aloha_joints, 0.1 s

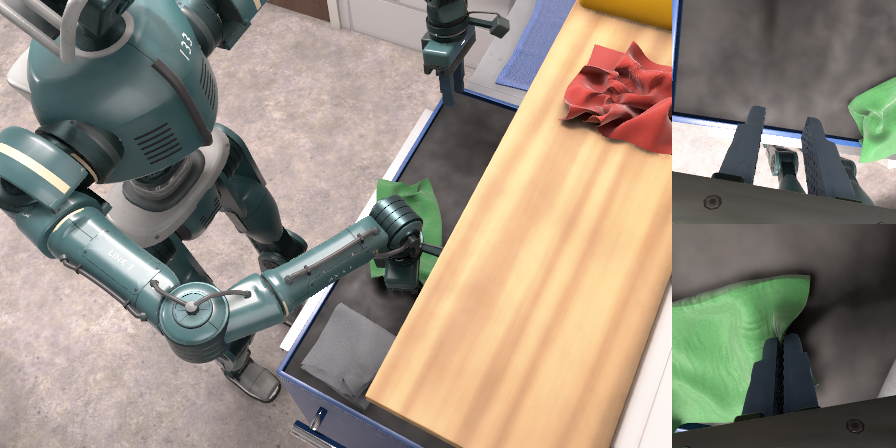R joints 84 11 -95 75 85 -77 42, 512 7 422, 5 9 -99, 38 -92 -6, 3. L joints 53 69 -43 112 83 -93 37, 439 330 517, 18 -14 -98, 0 -99 14, 30. Torso joints 499. Base. Camera 736 -403 1417, -34 39 -86, 86 49 -12
[0.930, 1.206, -0.745, 1.949, 1.451, -1.625, 0.650, 0.27, 1.468, 0.200, -1.657, 1.317, 1.492, -1.342, 0.738, 0.03, 0.499, 0.000, 0.000, 0.000]

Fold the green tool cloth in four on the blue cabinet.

[0.930, 1.206, -0.746, 1.949, 1.451, -1.624, 0.650, 0.27, 1.485, 0.201, -1.655, 1.350, 1.478, -1.355, 0.797, 0.04, 0.499, 0.000, 0.000, 0.000]
